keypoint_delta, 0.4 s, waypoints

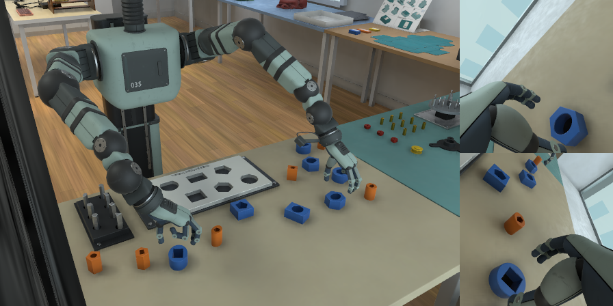R -112 628 728, 0 100 0, 100 0 4, 59, tips 12 3 105, 20 75 106, 5 75 105, -8 34 56. L 309 628 965, 1 100 1, -71 0 71, 66, tips 13 0 105, 19 -78 105, 5 -79 105, -8 -34 56. Base. Camera 698, 1 49 87, 100 -1 0

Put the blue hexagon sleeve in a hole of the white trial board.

R500543499497502500506500502t500501500i500500500m500500500r500500500 L497544496498499499499499500t500500500i500500500m500500500r501500500
